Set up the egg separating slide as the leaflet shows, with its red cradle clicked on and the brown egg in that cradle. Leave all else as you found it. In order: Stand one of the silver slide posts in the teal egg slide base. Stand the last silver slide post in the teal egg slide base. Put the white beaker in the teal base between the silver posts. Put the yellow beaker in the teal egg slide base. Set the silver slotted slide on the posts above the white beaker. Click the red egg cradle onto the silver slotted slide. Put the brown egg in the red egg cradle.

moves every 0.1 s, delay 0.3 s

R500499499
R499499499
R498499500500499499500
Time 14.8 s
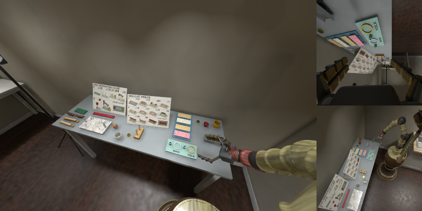C542 R573665335439556556442515420132e574540256

R496499500500497498500
R494500502500494497500
R491502503501492496500
R489503505501490495500
R487503506501488493500
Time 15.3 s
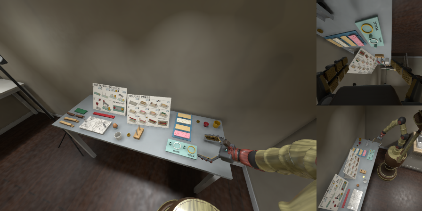C542 R573665335438557554443516419132e573539256

R485503507501486492500
R482504507502484491500
R481505509502482490500
R479505510503480489500
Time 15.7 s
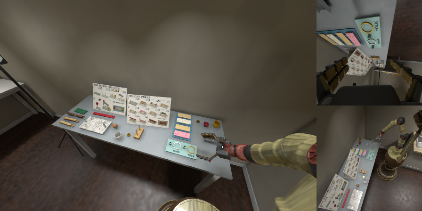C542 R570666337436560548454519414132e573540259

R478505512503479489500
R477505513504477488500
R475504515505476488500
R473504517507475487500
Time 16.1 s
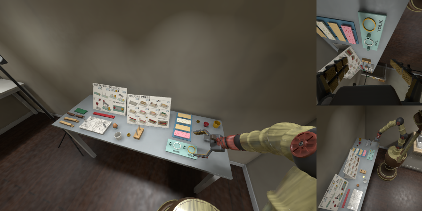C542 R561669341435569532482527405132e570540264

R472503518507474487500
R470502520508473486500
R468501522509473487500
R464500523510473487500
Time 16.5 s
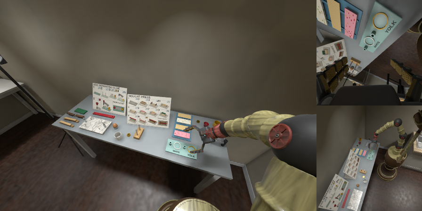C542 R551672347440578515519533408132e566541270

R462499524511472487500
R459496525512472488500
R456495525512472489500
R453493525512473489500
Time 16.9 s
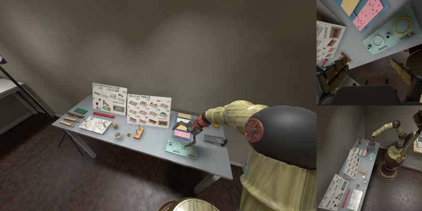C542 R540673355451587504554535424132e558542276

R450492524513473490500
R448489522513474491500
R446488520513475492500
R445487517513476493500
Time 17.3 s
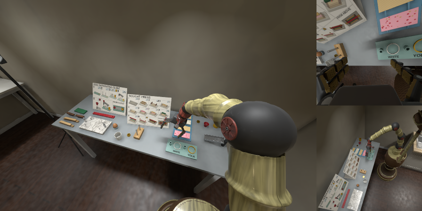C542 R521672367468595502587530462132e548544281

R445487514513477494500
R446486511512478495500
R447485509512480495500
R449486506511482496500
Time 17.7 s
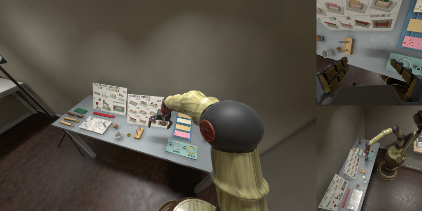C542 R502668375478597508597523496132e538545283

R452487504510484497500
R457487502509485498500
R462488500508487498500
R468489499507489499500
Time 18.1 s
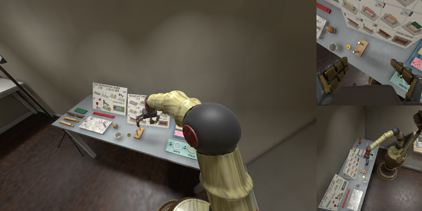C542 R477663380483597519594511532132e529546282

R474491498505491499500
R481492498504494500500
R487494498503496500500
R494496498
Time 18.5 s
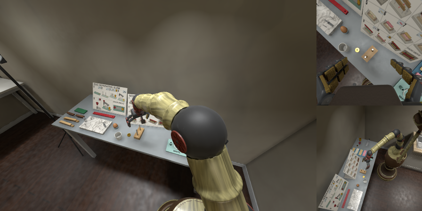C542 R461659381482595526587503549132e523547281

hold
hold
hold
hold
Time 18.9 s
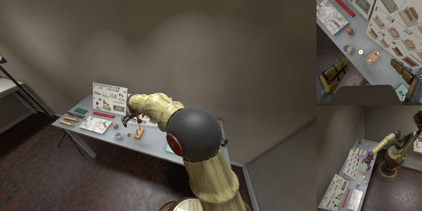C542 R455657381481594529583500555132e521548281

hold
R502496497
hold
hold
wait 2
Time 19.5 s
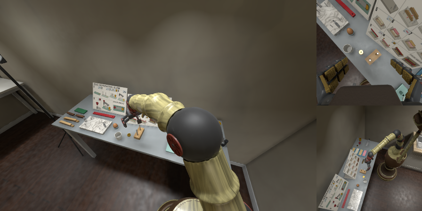C542 R455657380481594529583500555132e521547280

R501499499
R501504498e497507505
R501512498e496514505
R501521498e496521506
R501521499e496523506
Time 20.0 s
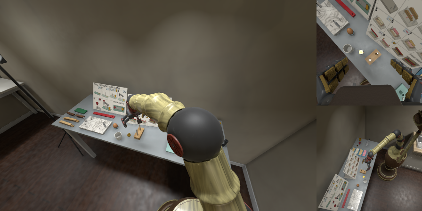C542 R455657380481594529583500555132e521547280

R501518499e497521505
R501513499e497519504
R501512498e497519504
R501511498e498519503
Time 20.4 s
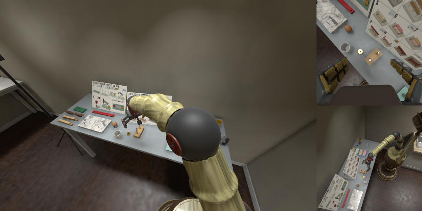C542 R455659380481594529583500555132e520547281

R501507499e498517502
hold
hold
hold
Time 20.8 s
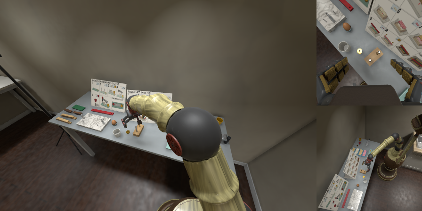C542 R455658380481594529583500555132e521547281

R501499498
hold
R501499498500500500494
R501500499
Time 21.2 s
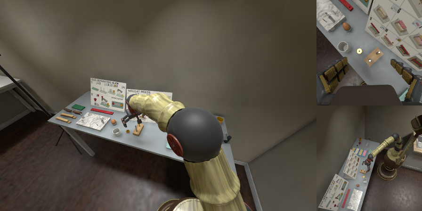C542 R455657380481594529583500555132e521547280

R501502499500500500477
R501504499
R501505499500500500460
R501506499501500500464
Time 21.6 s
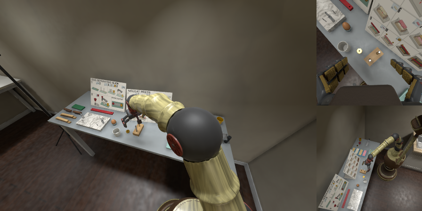C542 R455658380481594529583500555132e521547280

R501507499501500500460
R501507499500500500462
R501506500500500500460
R501506500500500500462
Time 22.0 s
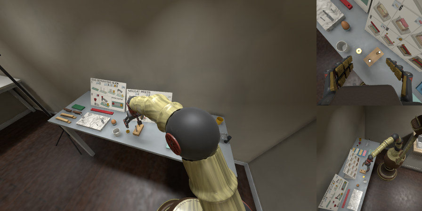C542 R455661380481594529583500555105e520548281

R501508499500499500460
R501512499500499500466
R501517499500500500467
R501523499
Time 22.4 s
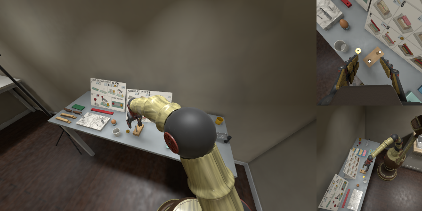C542 R455664381481594529583500555068e519549283

R501525499501500501483
R501524498
R502518498
R502511498500500500500
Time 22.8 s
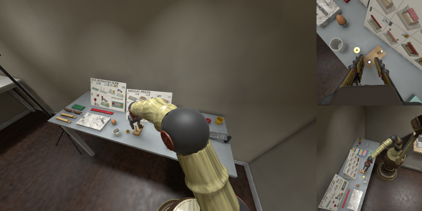C542 R455671381481594528583500555037e518552285

R501505499
hold
hold
R501498499500500500472
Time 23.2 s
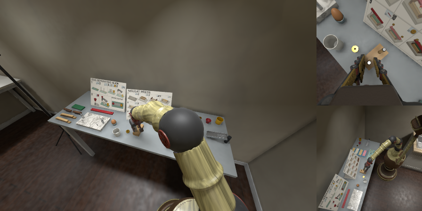C542 R455680381481594529583500555029e516555288

hold
R501498499
hold
hold
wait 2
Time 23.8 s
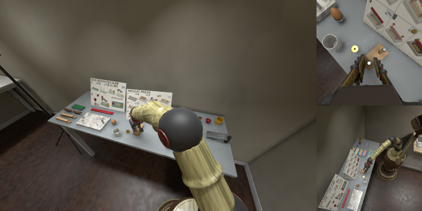C542 R455680381481594529583500555029e516555288

hold
hold
hold
hold
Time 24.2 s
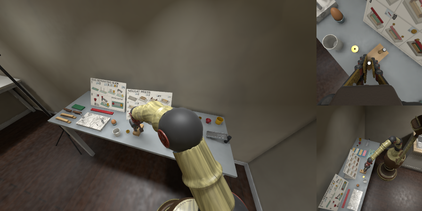C542 R455680381481594529583500555012e516555288

hold
R501489498
R501479498
R500466499
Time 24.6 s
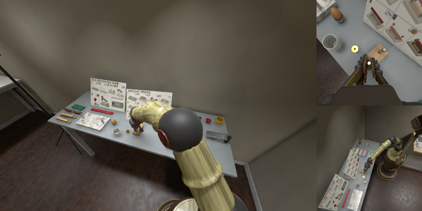C542 R455680381481594529583500555011e516555288

R501461499
R501464499
R501472499
R500485499
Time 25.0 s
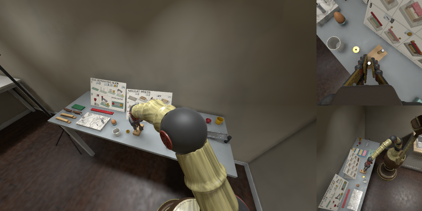C542 R455674381481594529583500555011e518552285

hold
hold
hold
hold
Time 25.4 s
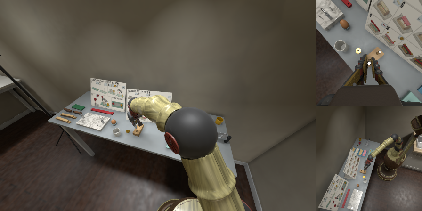C542 R455663381481594529583500555011e520549282

R503497498
R506498497
R514498495500502500500
R523498492500503500500
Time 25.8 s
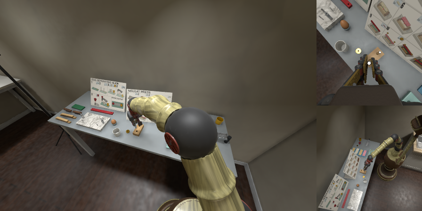C542 R455663381481594529583500555011e520549282

R535497489500504500500
R544498486500505500500
R550497485500507500500
R552497484500507499500
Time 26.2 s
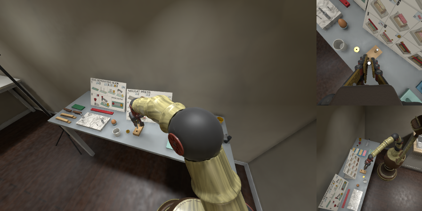C542 R460663379481594529584500554011e523547280

R552498484500507499500
R551499484500508499500
R551498484499509499500
R552498484499509499500
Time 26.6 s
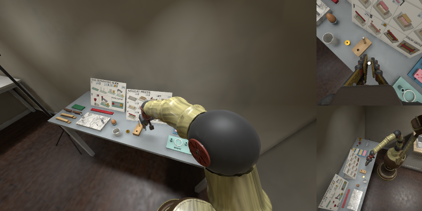C542 R478662374483594531588500547011e531542273

R552498484500509499500
R553499484500509499500
R553498483500510499500
R553498484499510499500
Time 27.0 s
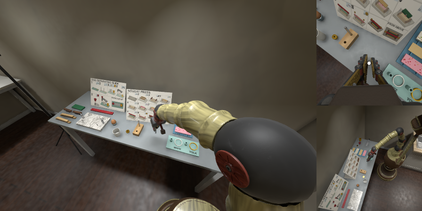C542 R499662368487594532593500536011e539539265

R553499484500511499500
R554500484500512499500
R555501483500512499500
R554502483499512499500
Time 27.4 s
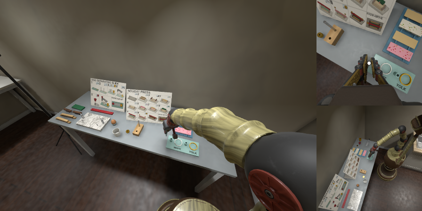C542 R519663362491594534597500524011e546536256

R549504485500512499500
R542505488500510499500
R530505491500507499500
R519504494499505499500
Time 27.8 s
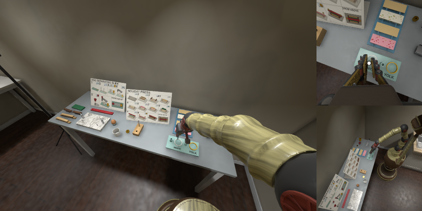C542 R541664356497594535600500508011e550535249

R509501497
R504498499500501500500
R501498499
hold
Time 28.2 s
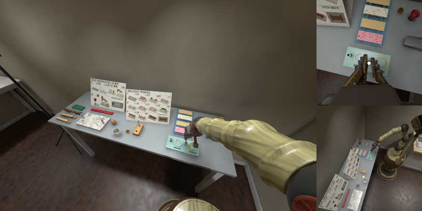C542 R553666353501594535600500497011e551535248

hold
R501498499
hold
R501499499
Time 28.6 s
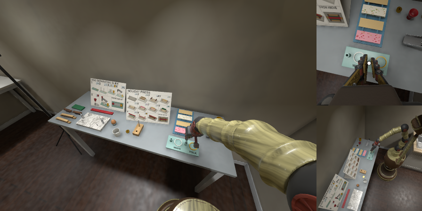C542 R554667353501594534600500497011e551535248

R501500499
R502502500
R502503500
R502504500
R502504499
R502504499
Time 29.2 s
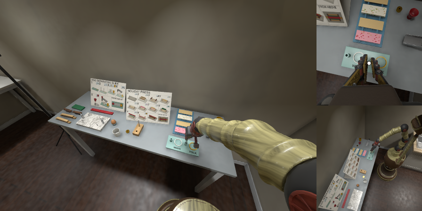C542 R555668353501594534600500497011e551535248

R501504499
R501504499
R501504499
R501504498
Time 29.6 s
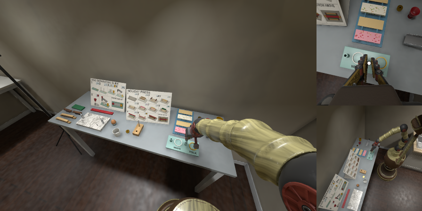C542 R555670353501594534600500497011e551536250

R501505498
R501505498
R501504499
R501503499
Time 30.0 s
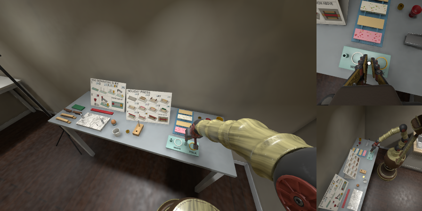C542 R555672353501594534600500497011e551536252

R501504499
R500504499
R500504498
R501504498
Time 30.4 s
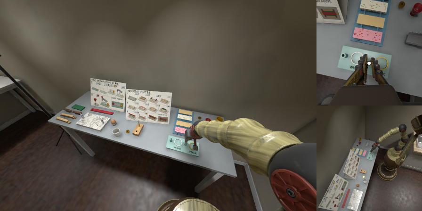C542 R555675353501594534600500497011e552537254

R501505498
R501504499
R501502499
hold
